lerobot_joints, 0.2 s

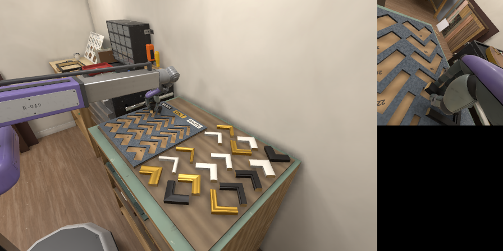R joints -6 85 305 30 -110 -127, 735 146 68, -2 1 -100, -73 68 2, 13, tips 16 34 123, 21 62 122, 4 61 124, -9 31 78, -18 32 70. Torso joints 693. Base. Camera 327 -710 590, 51 65 -57, 79 -61 1
{"j1.pos": -5.6, "j2.pos": 85.3, "j3.pos": 304.8, "j4.pos": 29.6, "j5.pos": -109.9, "j6.pos": -127.0, "grip.pos": 14, "thumb_x.pos": 16.3, "thumb_y.pos": 34.0, "thumb_z.pos": 122.8, "index_x.pos": 21.2, "index_y.pos": 62.4, "index_z.pos": 122.4, "middle_x.pos": 3.5, "middle_y.pos": 61.0, "middle_z.pos": 124.3, "ring_x.pos": -8.7, "ring_y.pos": 31.3, "ring_z.pos": 78.5, "little_x.pos": -18.2, "little_y.pos": 32.4, "little_z.pos": 70.4, "t1.pos": 692.6, "forward.pos": 0.0, "left.pos": 0.0, "turn_left.pos": 0.0}

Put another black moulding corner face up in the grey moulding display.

{"j1.pos": -6.6, "j2.pos": 84.6, "j3.pos": 309.9, "j4.pos": 28.5, "j5.pos": -110.8, "j6.pos": -129.6, "grip.pos": 1, "thumb_x.pos": 16.9, "thumb_y.pos": 53.5, "thumb_z.pos": 115.2, "index_x.pos": 20.8, "index_y.pos": 53.7, "index_z.pos": 120.0, "middle_x.pos": 4.1, "middle_y.pos": 52.3, "middle_z.pos": 120.8, "ring_x.pos": -8.7, "ring_y.pos": 31.2, "ring_z.pos": 77.6, "little_x.pos": -17.8, "little_y.pos": 32.7, "little_z.pos": 70.8, "t1.pos": 692.6, "forward.pos": 0.0, "left.pos": 0.0, "turn_left.pos": 0.0}
